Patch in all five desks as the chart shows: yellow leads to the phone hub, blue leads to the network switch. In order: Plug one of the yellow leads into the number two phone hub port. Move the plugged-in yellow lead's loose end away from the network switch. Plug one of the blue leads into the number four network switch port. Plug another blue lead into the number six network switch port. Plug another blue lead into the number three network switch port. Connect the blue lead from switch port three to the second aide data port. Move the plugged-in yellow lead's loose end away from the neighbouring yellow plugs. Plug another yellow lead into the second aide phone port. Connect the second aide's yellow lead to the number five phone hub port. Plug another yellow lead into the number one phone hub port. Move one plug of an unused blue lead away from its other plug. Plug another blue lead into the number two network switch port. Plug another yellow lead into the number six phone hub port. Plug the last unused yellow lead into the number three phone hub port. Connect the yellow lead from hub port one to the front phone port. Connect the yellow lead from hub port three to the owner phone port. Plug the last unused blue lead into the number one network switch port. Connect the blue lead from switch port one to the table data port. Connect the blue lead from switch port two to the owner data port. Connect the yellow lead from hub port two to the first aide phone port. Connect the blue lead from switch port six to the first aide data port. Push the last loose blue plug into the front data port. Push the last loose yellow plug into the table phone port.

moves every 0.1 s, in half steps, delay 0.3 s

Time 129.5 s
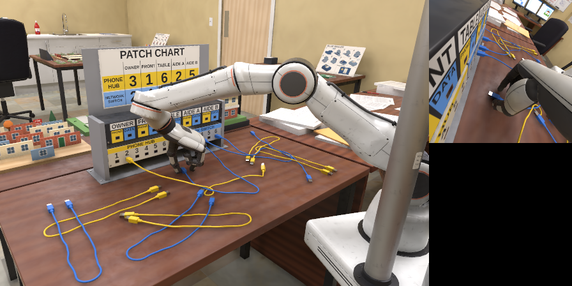C520 R479619510492598518592500539013t521541677i522590678m509561606r486557594l470556585e551532452

R504508499500504498500t500507499i501494500
R504510499500506498500t500508499i501494500
R504512501t500508499i501494500
R506514501500502498500i501494500
Rt500504499i500496499m500500499
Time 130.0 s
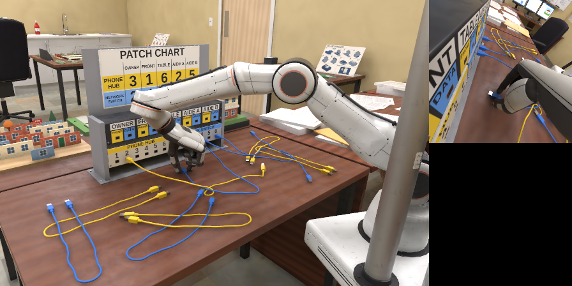C520 R478618509492598518593501537005t522545677i523582678m509561606r486557594l470556585e551533453

Rt501509497i501492497m500500497r500500497l500500498
Rt501515495i502487494m500499495r500500496l501500496
Rt501516495i502487495r500500496
R506512501t502520494i503484494m500500495r500500496l501501496
R506502501t503532488i505473488m500500495r500500496l501501496
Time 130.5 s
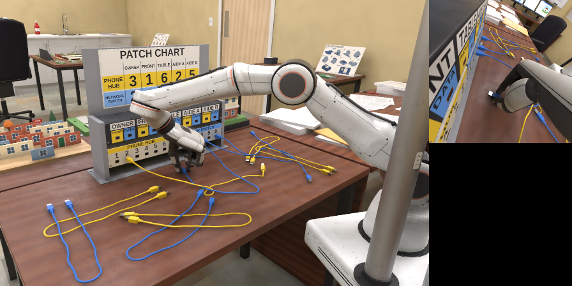C520 R478619510492598518593501536001t521548677i523579678m509561603r486557591l470556583e551533453

R506492501t505540483i507465482r500500496
R504476501i507464482m500500496r500501496l500501497
R502468499t505532488i505469486m500500496r499501496l500501497
R502476499t504525491i504476490m500500496r499501496l500501497
Rt503518495i503483494m500500496r499501496l500501497
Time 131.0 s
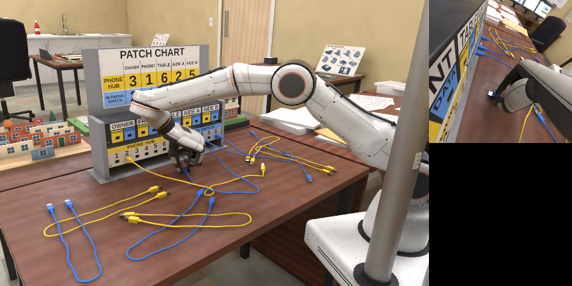C520 R479618510493598518593500536000t521550676i524578678m509561597r486557586l471557578e551533453

Rm500500496l500501497
Rm500501497r500502498l500501498
R502496499
R506482501m500502498r500502499
R511464505
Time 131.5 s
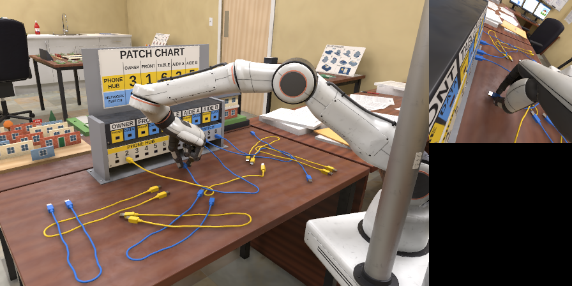C520 R479614510493598518593500536000t521549677i523579678m509561591r486558580l469559573e551533453

R524444512500496500500
R538432520500494500500
R550416531500490500500t504520493i503480492r499501499
R561408538500484500500t504524491i504476490
R567406539500482498500t505528490i505473488
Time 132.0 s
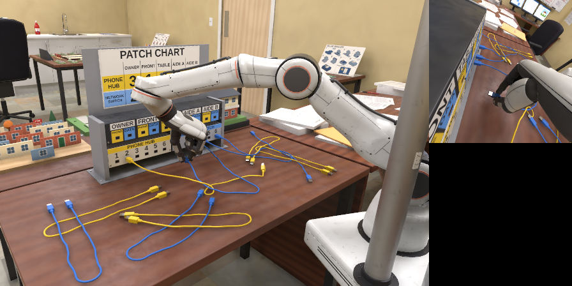C520 R483603512492598518592500538001t521549677i523579678m509564589r486560580l469559572e557525452

R572410543500482498500t505531488i506469486r500501500
R579424546500482498500t505535486i506466484
R590438553502482499500t506539483i508463481
R597464559502482500500i507463481
R596486561500486500500t506538484
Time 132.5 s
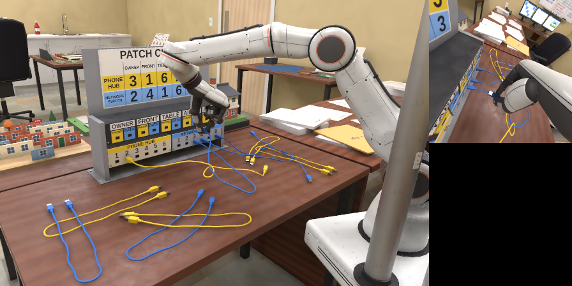C520 R499581523489598516585500552000t521550676i523579678m509564589r486561579l469559572e578508451

R575506556500490498500
R548516547
R517522533502498499500
R497520520
R494512509
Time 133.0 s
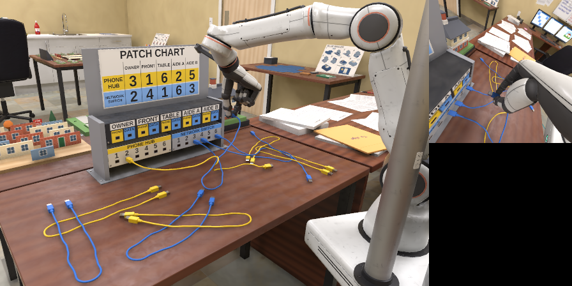C520 R523577539487598515577501564000t521550676i523579678m509564589r486561579l469559572e594501449

Rt505535485i506465483
Rt505528489i505472487m500501499r500501498l500501499
Rt504521493i503479491m500501498l500501498
R500500502t503516495i502484494l500501499
R491506512501504502500t503515496i502486495m500499500
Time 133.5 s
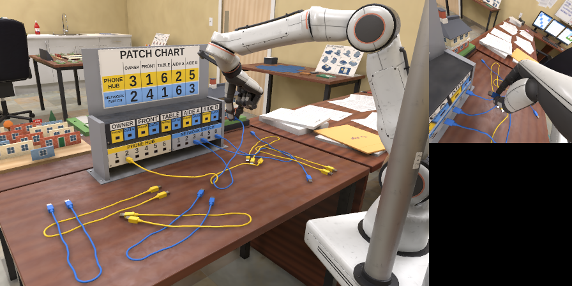C520 R522580542488598515577500564000t521550676i524579678m509564589r486561579l469559572e592501451

R479514526501506502500t502513496i502486495m500500501r499500501l501499501
R470520536503508503500t502514496
R465520541505510505500t503516495i503484494m500500501
R470514538505508505500t503518494i503482493
R476506529503504505500t503520494i504481493
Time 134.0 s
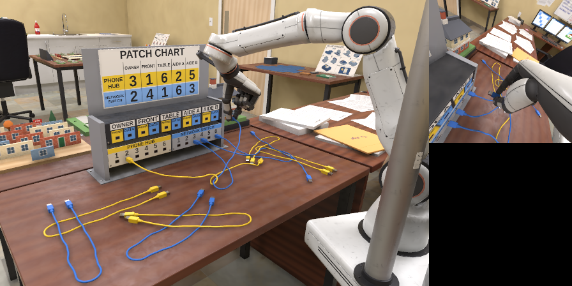C520 R519582546487598517579500561001t522549677i523579678m509564588r486562578l468560571e587505455

R483500520t503522493i504479492
R491498512t503524492i504477491
R497498505t502520493i502480492
Rt502513496i501486495
Rt501510497i500489496
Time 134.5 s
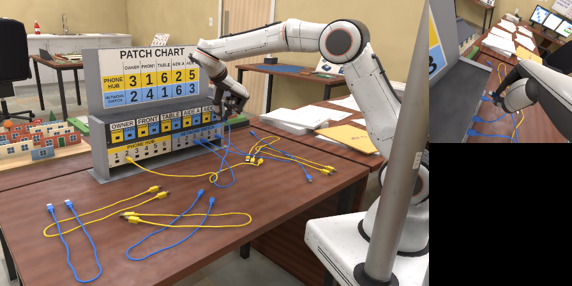C520 R511585555485597519582501557001t522550677i525579678m509564589r485562579l468559572e580510461

R502496499
hold
hold
R501498502500494500500
R499498504500490500500
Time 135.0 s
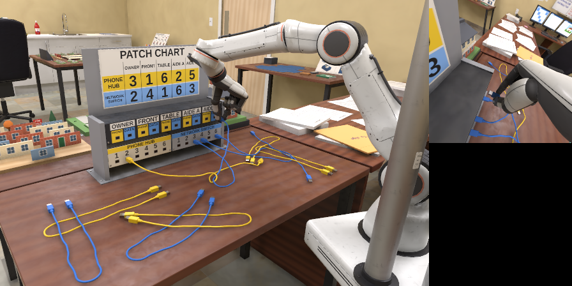C520 R511585556485597520582501557002t522549677i523579678m509564589r485562579l468559572e580510461

R499498506
R499498506
R499498506
R499498504
R500498502
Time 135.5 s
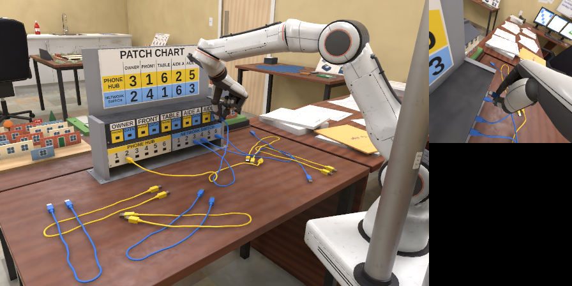C520 R510585557484597519579501561002t522549677i523579678m509564589r485562579l468559572e580510461

R500498502
hold
hold
hold
hold
